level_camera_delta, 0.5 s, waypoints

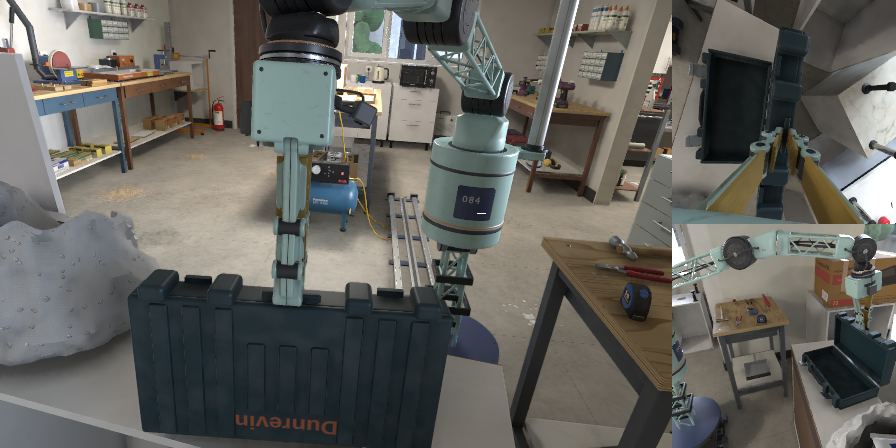R -40 267 444, -1 98 -22, -3 -22 -98, 15. Camera 1396, 2 39 92, 100 -6 0

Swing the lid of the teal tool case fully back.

R499516446476499500499
